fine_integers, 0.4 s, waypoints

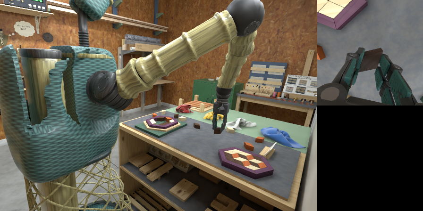R 648 -414 121, 0 -1 -100, -19 98 -1, 34. Base. Camera -304 -841 508, 69 68 -27, 71 -70 4
64833,-41413,12139,3041,-31250,216,3361,0,0,0

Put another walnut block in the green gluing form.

59561,-27320,12054,2077,-31329,188,2787,4,2,2
